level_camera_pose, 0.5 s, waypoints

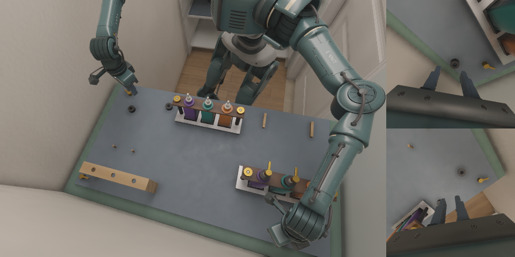R -297 601 434, 0 100 0, -74 0 67, 22. L 213 678 -68, 8 97 -22, 94 0 34, 47. Base. Camera 783, -8 91 40, 100 9 0
R426650359500600500426500567022 L553669233508597478594500534047 B500500500

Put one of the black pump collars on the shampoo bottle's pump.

L558678230514597478585500553047
